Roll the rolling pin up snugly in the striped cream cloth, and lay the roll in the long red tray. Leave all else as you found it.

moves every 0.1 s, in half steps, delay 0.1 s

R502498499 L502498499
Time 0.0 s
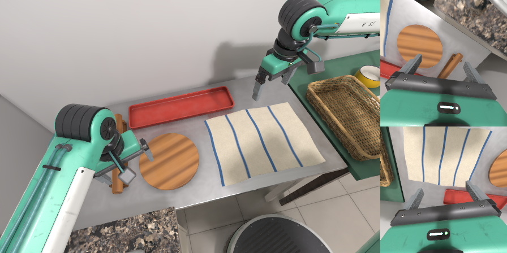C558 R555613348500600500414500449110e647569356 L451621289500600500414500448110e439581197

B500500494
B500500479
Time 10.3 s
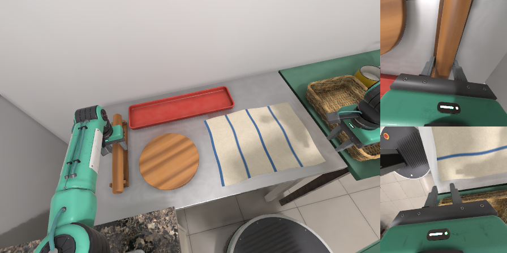C558 R606642314500600500480500598032e694573340 L415668328500600500403500477038e442600240

L504498498501500502490
L501498497500500500490
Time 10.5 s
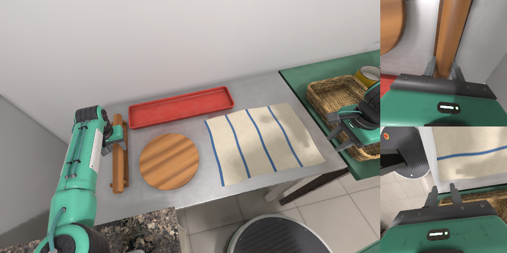C558 R606642314500600500480500598032e694573340 L415668328500600500403500478038e442600239

L501498497500500500490
hold
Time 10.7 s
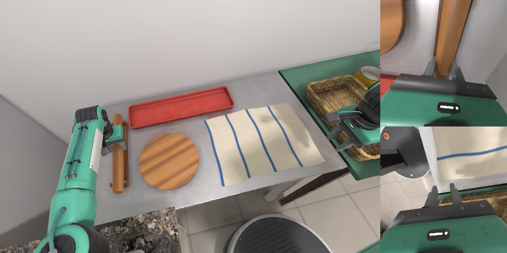C558 R606642314500600500480500598032e694573340 L415668328500600500403500478038e442600239

hold
L502498499
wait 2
L502476499
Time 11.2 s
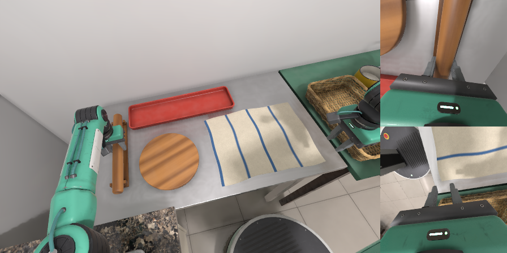C558 R606642314500600500480500598032e694573340 L415668328500600500403500478038e442600239

L504452498500502500500
L515436499500512500500
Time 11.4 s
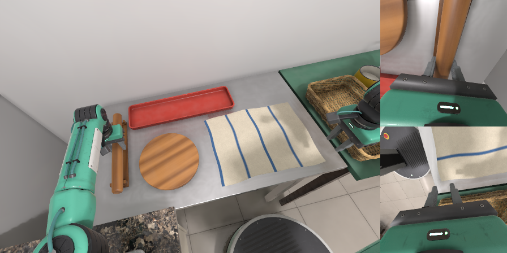C558 R606642314500600500480500598032e694573340 L415666328500600500403500478038e442599239

L533438498500520500500
Re497502499 L560460502500526500500e498482492
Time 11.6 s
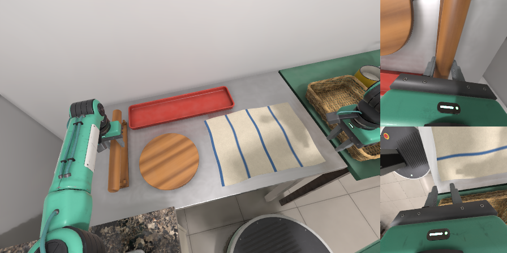C558 R606642314500600500480500598032e694573340 L417659328500600500401500483038e441597238

L585482502500530500500e498488492
L603494501500534500500e498498496
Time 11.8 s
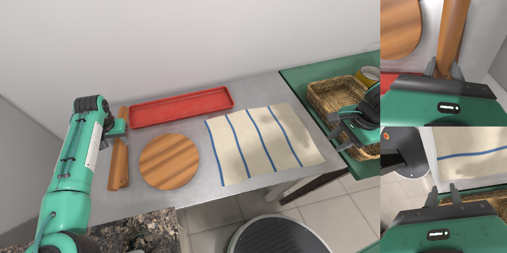C558 R606642314500600500480500598032e694573340 L424656328499600500400499493038e441595237

L607496501499534498500e501500502
L609498500499536498500e503498505
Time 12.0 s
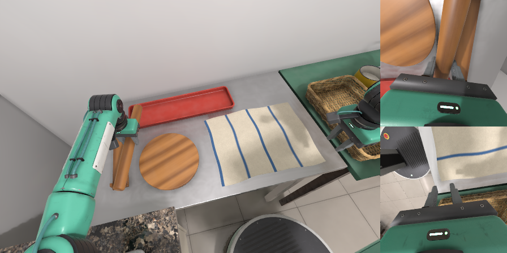C558 R606642314500600500480500598032e694573340 L435656329499600500400499506038e440595235

L610498502500536500500e504500512
L610498502500536500500e507502521
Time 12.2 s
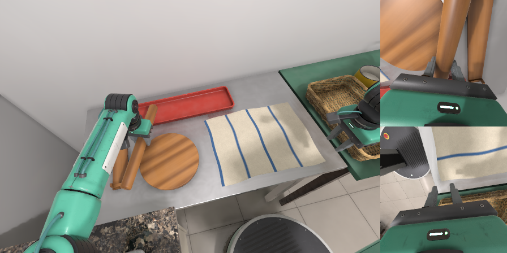C558 R606642314500600500480500598032e694573340 L446656329499600500402499519038e440594236

L610498502499536498500e509500525
L607500501499536498500e511498528
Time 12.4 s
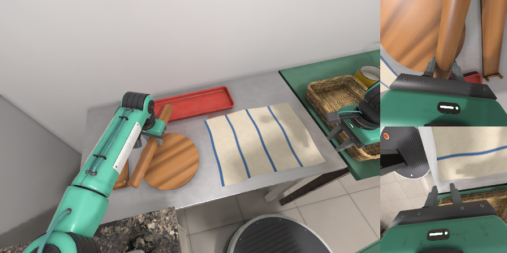C558 R606642314500600500480500598032e694573340 L458656329499600500405499532038e441594237

L607498501500534500500
L607496501500534500500
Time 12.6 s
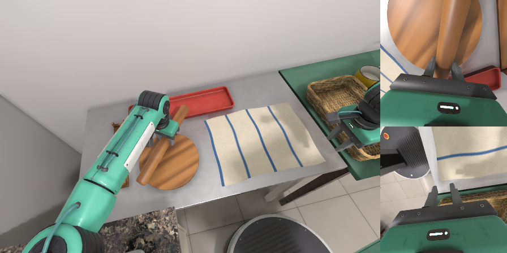C558 R606642314500600500480500598032e694573340 L469657329499600500410500544038e442594240

L609496500499536498500
L609498500499536498500
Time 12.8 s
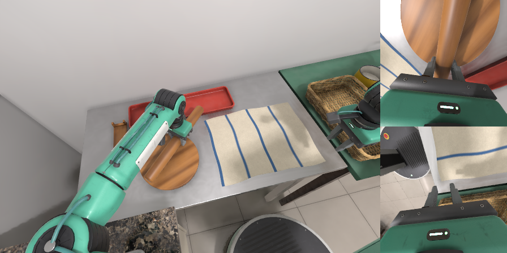C558 R606642314500600500480500598032e694573340 L481656330499600500417500555038e443594243

L607498501502534499500e527496554
L607500501502534499500
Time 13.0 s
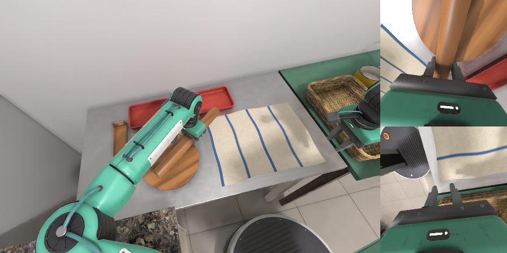C558 R606642314500600500480500598032e694573340 L492656330500600500425500566038e445595248

L607498501500536500500
L607498501500536500500
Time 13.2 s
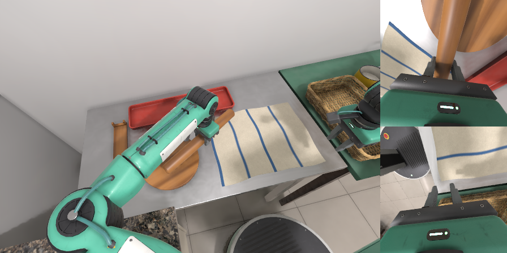C558 R606642314500600500480500598032e694573340 L504657330500600500434500575038e448594254

L607498501500536500500e540500562
L609500500499536498500e546500564
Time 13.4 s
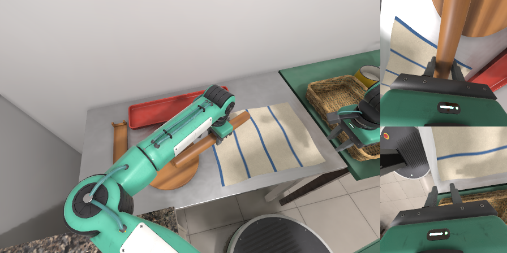C558 R606642314500600500480500598032e694573340 L515657331499600500445499583038e452594260

L609498500499536498500e550500564
L607500501500534500500e555504564
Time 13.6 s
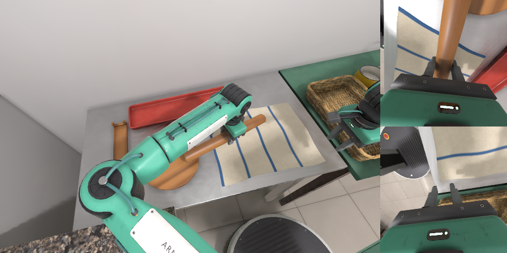C558 R606642314500600500480500598032e693572340 L527657331500600500456500590038e457594267

L607500501500534500500e559506564
L603512501500526500500e564512561
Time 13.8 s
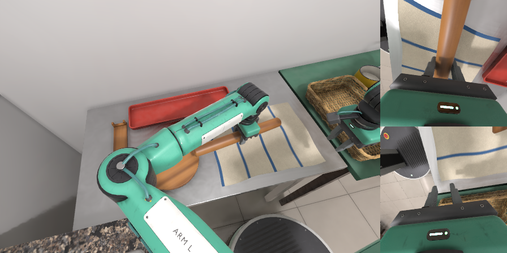C558 R606642314500600500480500598032e694573340 L535657331500600500465500594038e463594274

L598530500502516499500e562518555
L579550499
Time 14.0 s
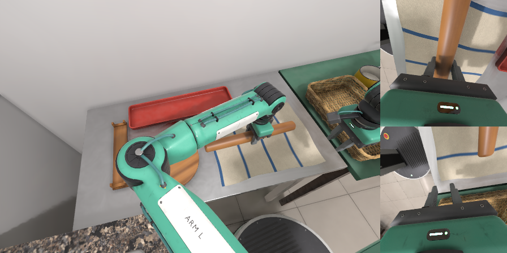C558 R606642314500600500480500598032e694573340 L549659331499600500477500597038e470595280

L559558500
L538552498
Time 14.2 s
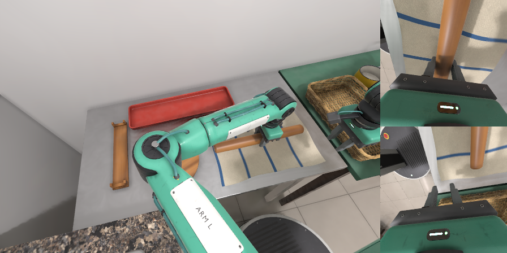C558 R606642314500600500480500598032e694573340 L557665332500600500478500598038e476598285

L523536497
L510516497
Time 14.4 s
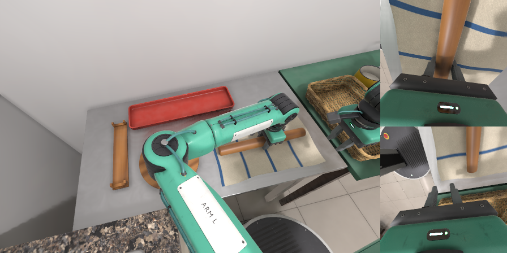C558 R606642315500600500480500598032e694573340 L561671332500600500478500598038e479602288

hold
L499500498
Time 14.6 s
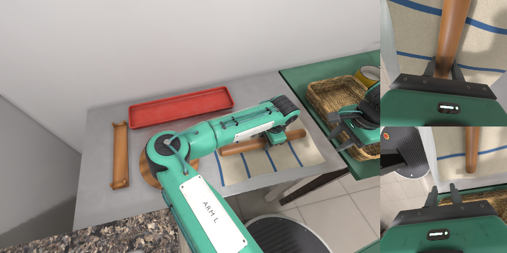C558 R606642314500600500480500598032e694573340 L562672332500600500478500598038e481603289

hold
L499498498
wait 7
L499498498500500500522
